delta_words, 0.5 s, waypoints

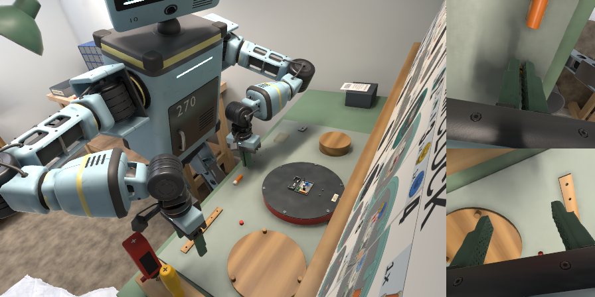R -172 522 387, -1 100 0, -71 -1 70, 70. L -21 610 762, 0 100 -1, -83 0 55, 5. Base. Camera 651, -10 57 82, 98 18 0

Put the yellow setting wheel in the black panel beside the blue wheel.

L right 29 up 49 near 22 cw 23 open 1
